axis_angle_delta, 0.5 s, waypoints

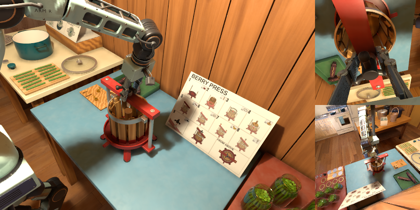R 498 -79 274, -1 31 -95, -100 0 1, 40. Base. Camera 79 -570 787, 58 48 -66, 68 -73 7

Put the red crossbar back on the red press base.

position: -0.2 -0.1 -1.0; rotation: 0.96 -0.27 -0.03 0.3; gripper: 2.0
